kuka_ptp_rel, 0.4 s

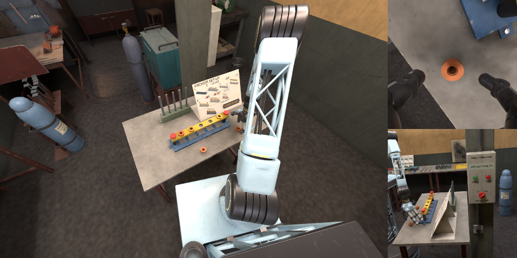R joints 20 44 -11 116 21 22 -35, 568 -278 66, 0 1 -100, 97 -23 0, 84, tips 0 -55 176, 30 124 157, 0 53 178, -30 124 157. Torso joints 608. Camera 11 189 929, 57 -12 -82, -20 -98 0

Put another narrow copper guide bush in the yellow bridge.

PTP_REL {A1 0.10, A2 0.58, A3 0.24, A4 -0.18, A5 0.10, A6 -0.41, A7 0.01}
GRIP(82.5)
SET_thumb({thumb_x 0.0, thumb_y 2.4, thumb_z 0.0})
SET_middle({middle_x 0.0, middle_y -1.8, middle_z -0.2})
